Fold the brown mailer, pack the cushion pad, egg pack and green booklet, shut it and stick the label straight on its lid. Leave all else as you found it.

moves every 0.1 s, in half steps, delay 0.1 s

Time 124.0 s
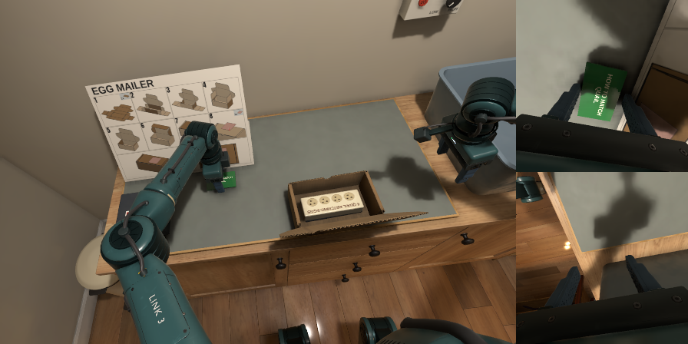C558 R604643335525597503486500599072e649572288 L458679351500600500490500600066e442606279

hold
L500500500500500500497
hold
L500500500500500500497
hold
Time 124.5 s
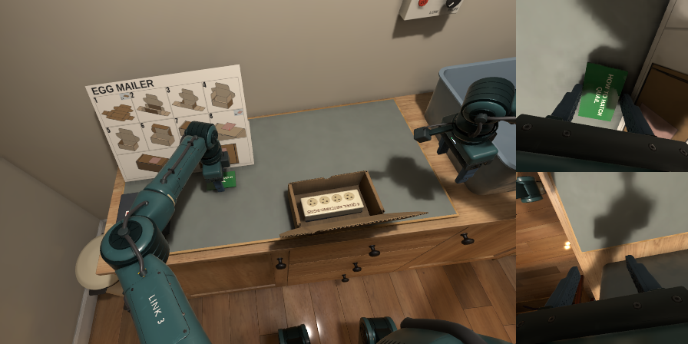C558 R604643335525597503486500599072e649572288 L457679351500600500490500600057e442607279

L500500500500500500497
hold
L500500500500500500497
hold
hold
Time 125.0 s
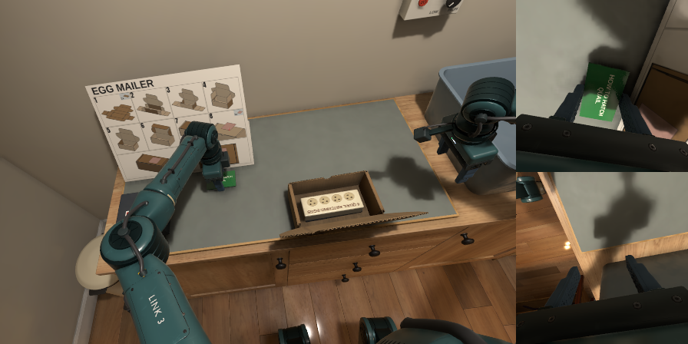C558 R604643335525597503486500599072e649572288 L458679351500600500490500600056e442607279

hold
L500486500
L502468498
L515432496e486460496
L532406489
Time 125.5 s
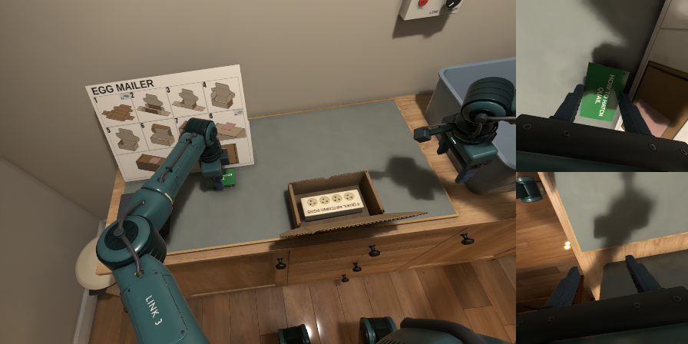C558 R604643335525597503486500599072e649572288 L459672350500600500490500600056e441603278

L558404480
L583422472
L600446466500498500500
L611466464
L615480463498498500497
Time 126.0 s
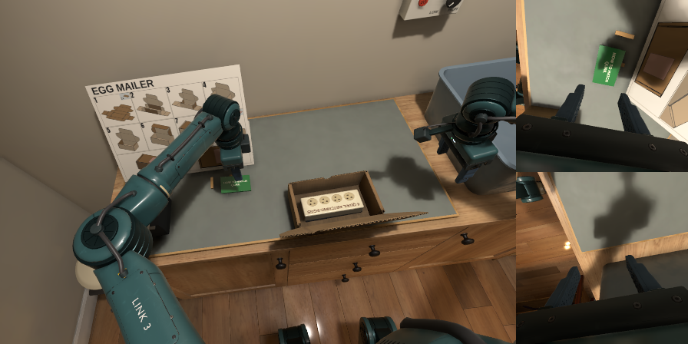C558 R604642335525597503486500599072e649572288 L480654343500600501489499599053e440595279

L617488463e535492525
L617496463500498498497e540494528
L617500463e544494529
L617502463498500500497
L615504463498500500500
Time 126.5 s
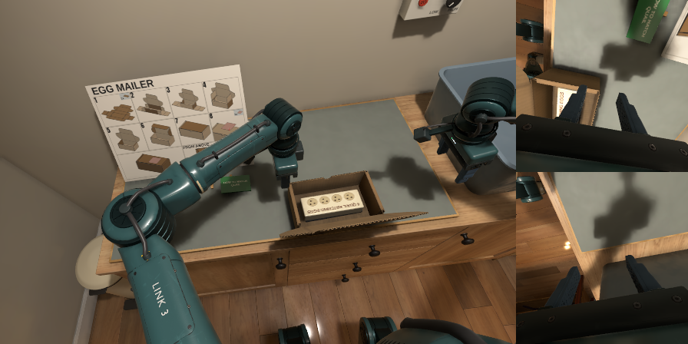C558 R604643335525597503486500599072e649572288 L508652335500600501488499599044e449594285

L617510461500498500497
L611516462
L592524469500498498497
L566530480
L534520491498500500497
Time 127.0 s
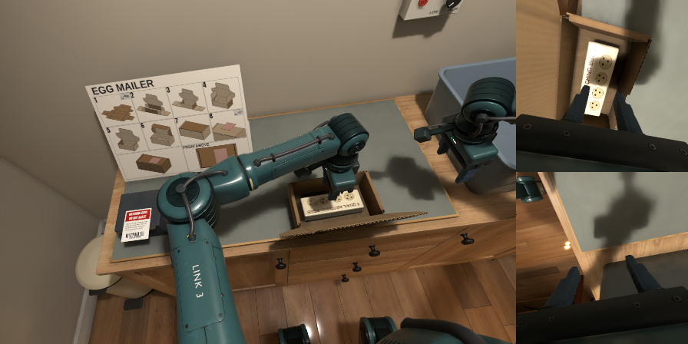C558 R604643335525597503486500599072e649572288 L536657325500600500486500599038e468597293

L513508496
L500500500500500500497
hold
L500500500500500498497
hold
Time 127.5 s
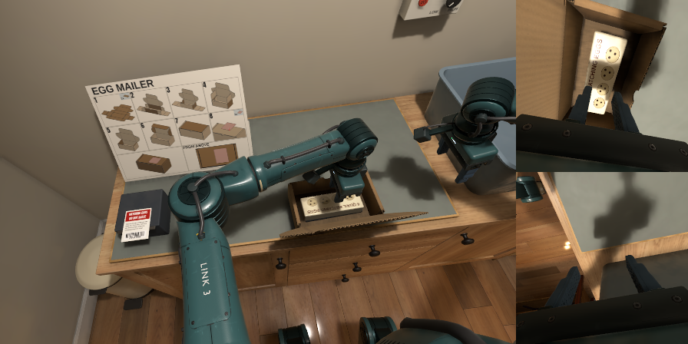C558 R604642335525597503486500599072e649572288 L538658325500600500486500599029e469598293

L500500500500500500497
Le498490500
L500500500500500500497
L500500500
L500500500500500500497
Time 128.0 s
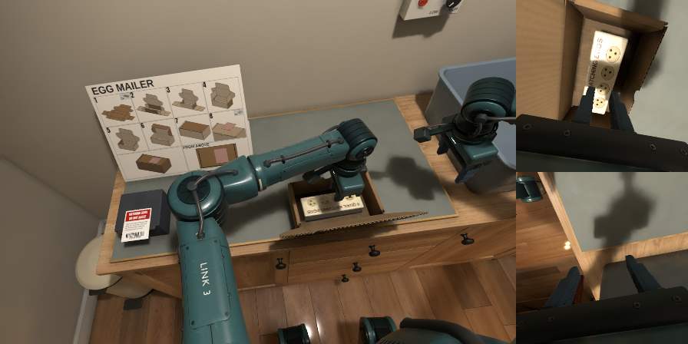C558 R604643335525597503486500599072e649573288 L538658325501600500486500599023e469597294

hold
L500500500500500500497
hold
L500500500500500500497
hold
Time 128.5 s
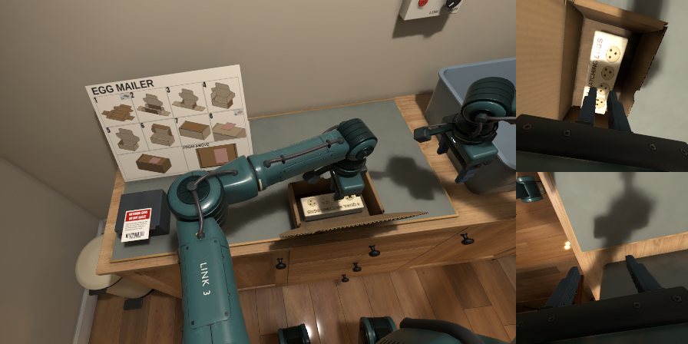C558 R604642335525597503486500599072e649573288 L538658325501600500486500599014e469597294

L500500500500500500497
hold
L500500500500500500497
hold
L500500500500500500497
